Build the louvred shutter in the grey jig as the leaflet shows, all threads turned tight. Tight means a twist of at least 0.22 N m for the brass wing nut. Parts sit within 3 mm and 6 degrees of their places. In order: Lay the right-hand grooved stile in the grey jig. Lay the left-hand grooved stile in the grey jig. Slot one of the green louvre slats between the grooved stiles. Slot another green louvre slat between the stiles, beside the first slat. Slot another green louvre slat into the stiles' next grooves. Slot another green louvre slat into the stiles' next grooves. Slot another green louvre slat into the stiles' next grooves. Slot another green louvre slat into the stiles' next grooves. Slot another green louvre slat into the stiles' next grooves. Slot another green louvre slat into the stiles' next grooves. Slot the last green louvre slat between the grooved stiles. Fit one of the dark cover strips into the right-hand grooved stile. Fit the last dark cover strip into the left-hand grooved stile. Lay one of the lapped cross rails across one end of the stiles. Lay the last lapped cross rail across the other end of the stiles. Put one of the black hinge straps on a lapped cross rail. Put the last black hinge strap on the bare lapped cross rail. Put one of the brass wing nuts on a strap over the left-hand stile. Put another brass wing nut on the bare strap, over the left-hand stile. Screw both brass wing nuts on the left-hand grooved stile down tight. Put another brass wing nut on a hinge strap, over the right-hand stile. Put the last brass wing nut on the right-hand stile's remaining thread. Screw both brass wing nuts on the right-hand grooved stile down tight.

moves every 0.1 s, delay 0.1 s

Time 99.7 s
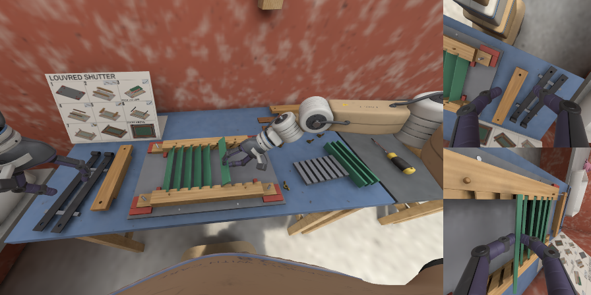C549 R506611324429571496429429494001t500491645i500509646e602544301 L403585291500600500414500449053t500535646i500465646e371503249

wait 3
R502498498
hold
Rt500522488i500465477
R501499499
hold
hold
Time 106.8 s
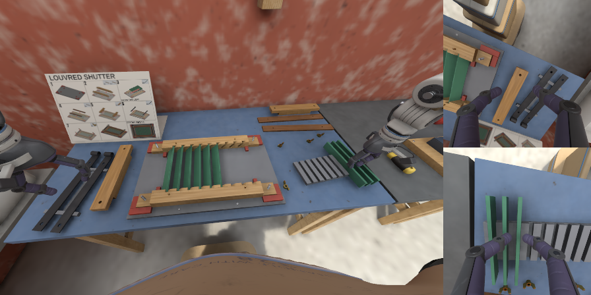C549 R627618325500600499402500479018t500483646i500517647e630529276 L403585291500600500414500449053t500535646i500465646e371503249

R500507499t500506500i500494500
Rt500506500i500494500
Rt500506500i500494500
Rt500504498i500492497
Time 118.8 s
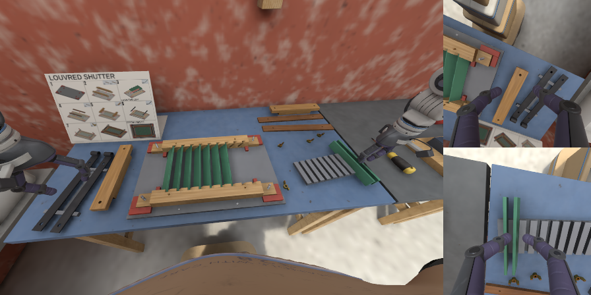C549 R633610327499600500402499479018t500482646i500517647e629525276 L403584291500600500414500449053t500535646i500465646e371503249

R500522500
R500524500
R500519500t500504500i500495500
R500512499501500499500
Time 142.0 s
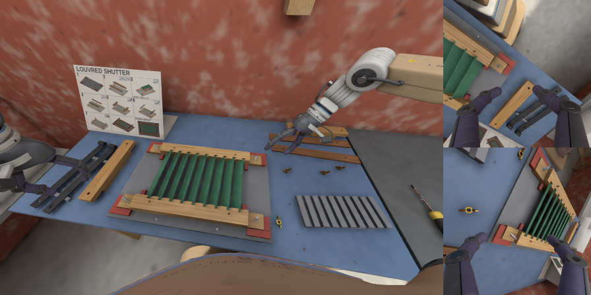C549 R556600331451585479424447463100t500441646i500557647e610525295 L403585291500600500414500449053t500535646i500465646e371503249

R558505514508474486500t500504500i500488500
R558505514510474486500t500505500i500488496
R558506513511475487500t500507500i500488492
R559506513511475488500t500509500i500487486e489500505
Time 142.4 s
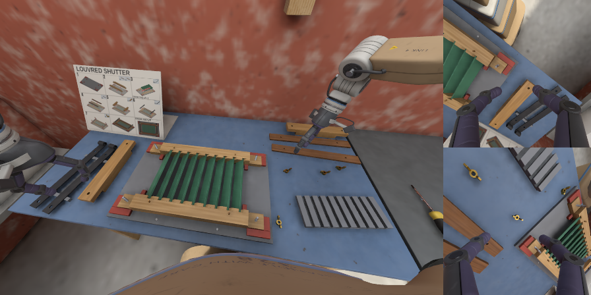C550 R580603337475594477434466433078t500447646i500542643e601518299 L403585291500600500414500449053t500535646i500465646e371503249

R560507512512474489500t500509499i500493492e499505502
R560508512513474490500t500509495i500496493e509508498
R558508511514474491500t500508492i500498495e518508493
R556510511514475493500t500509490i500498496e522513491
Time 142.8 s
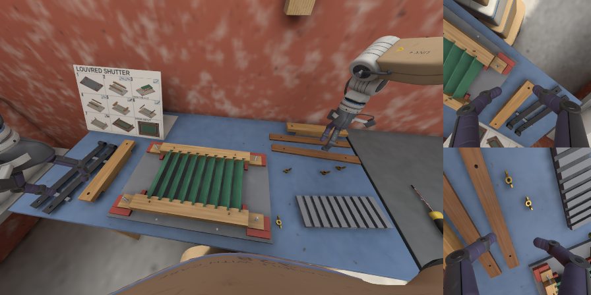C550 R601607342492599487456484412060t500458643i500534634e602519298 L403585291500600500414500449053t500535646i500465646e371503249

R545516508511480495500t500505494e520517492
R532523505508487496500t500503495e513522496
R516526503t500502497e508522500
R506524500502498499500t500503496e500521502
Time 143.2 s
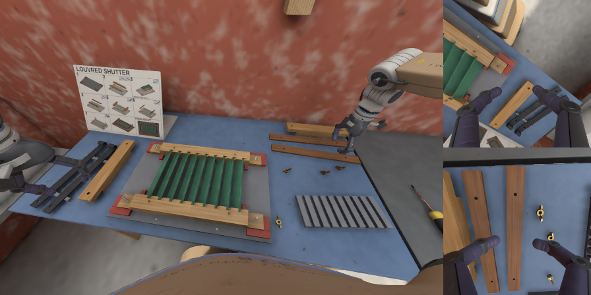C549 R618615346500600499478499402051t500464635i500532631e610525295 L403585291500600500414500449053t500535646i500465646e371503249

R501517499t500503498i500499500e500517504
R499509499t500502501i500495498
R499504498t500501499i500500499
R499500498t500500498i500501500
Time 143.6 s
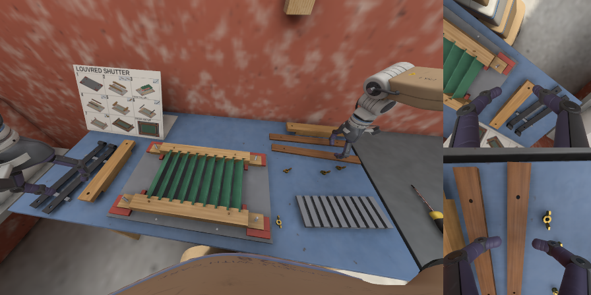C550 R619621346500600499479499402045t500467633i500529630e611532295 L403584291500600500414500449053t500535646i500465646e371503249

Rt500500497
L500499499
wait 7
R490503501
R479507503
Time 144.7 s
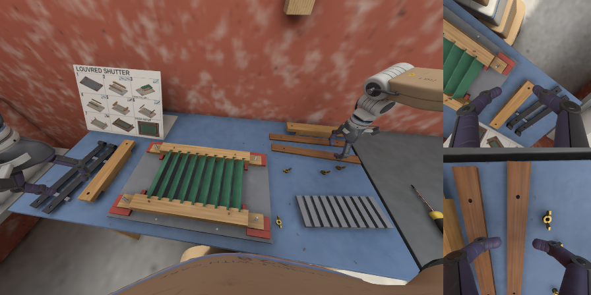C549 R619621346500600500479500402048t500467630i500532630e611532295 L403584291500600500414500449053t500535646i500465646e371503249

R473509505
R474509505
R476510504
R480510503
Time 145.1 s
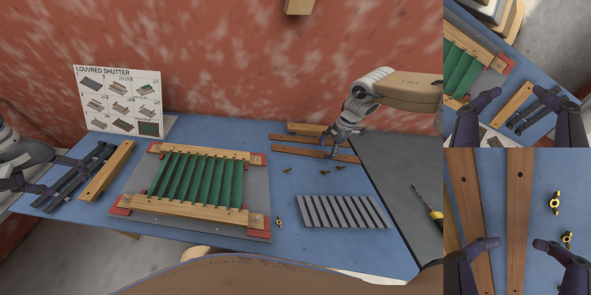C550 R610625348500600499479500402048t500467630i500532630e607534298 L403584291500600500414500449053t500535646i500465646e371503249

R488511501
R495512500t500505500i500494500
R499510498t500501501i500498500
R500506498t500505499i500491497
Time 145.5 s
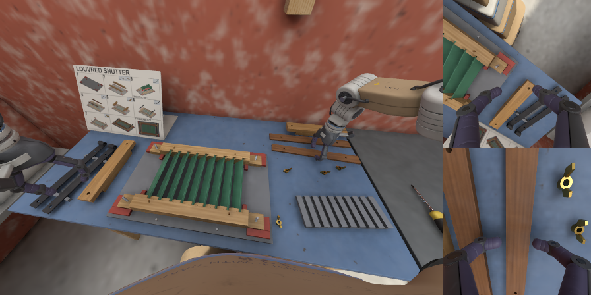C550 R604630350500600499479499402046t500468630i500531630e604537300 L403584291500600500414500449053t500535646i500465646e371503249

Rt500506500i500495500
Ri500500501
Rt500502499i500498500
Rt500506497i500488495
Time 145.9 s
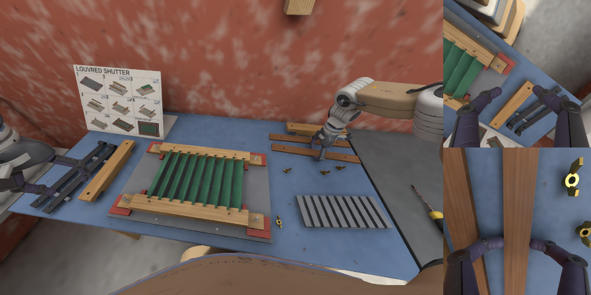C549 R604632350500600500479500402037t500473630i500526630e604538300 L403584291500600500414500449053t500535646i500465646e371503249

Rt500511495i500479490
Rt500514494i500477489
Rt500515494i500478489
hold
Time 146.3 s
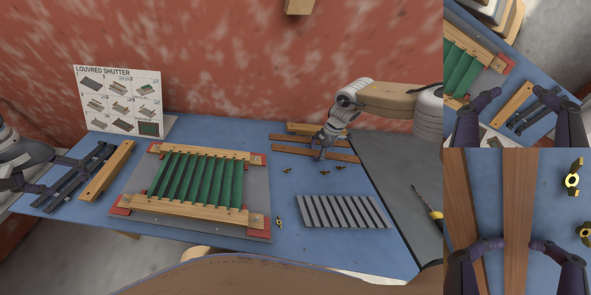C550 R604632350500600500479500402034t500474629i500524629e604538300 L403584291500600500414500449053t500535646i500465646e371503249

R500489498
R500471498
R500459499
R499459499
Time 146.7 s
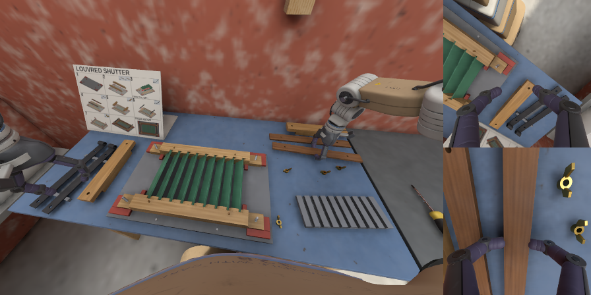C550 R604627350500600500479500402034t500474630i500525629e605535299 L403584291500600500414500449053t500535646i500465646e371503249

R499468499
R499479498
R499489498i500479490
hold
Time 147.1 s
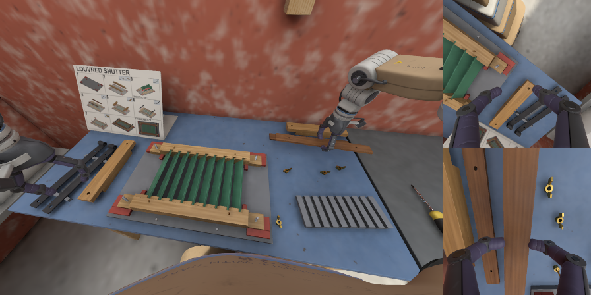C549 R604614350500600500479500402034t500474630i500524629e606528298 L403584291500600500414500449053t500535646i500465646e371503249

hold
hold
Rt500513494i500480491 B501502505
B503507518
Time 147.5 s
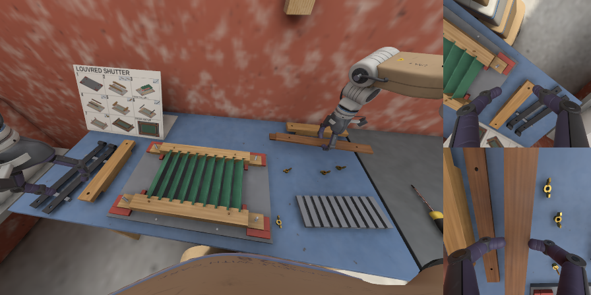C550 R604614350500600500479500402034t500474630i500525630e605528299 L403584291500600500414500449053t500535646i500465646e371503248

Ri500481491 B505515536
Rt500512494 B507523552
B509528562
B509528564
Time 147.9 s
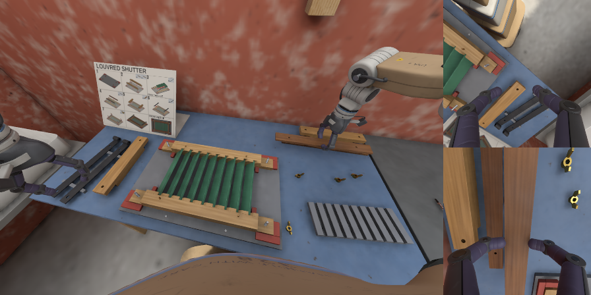C550 R603614350500600500479500402034t500474630i500525630e602528301 L402584291500600500414500449053t500535646i500465646e368503246

Ri500482491 B508526561
B507521548
B504513530
hold
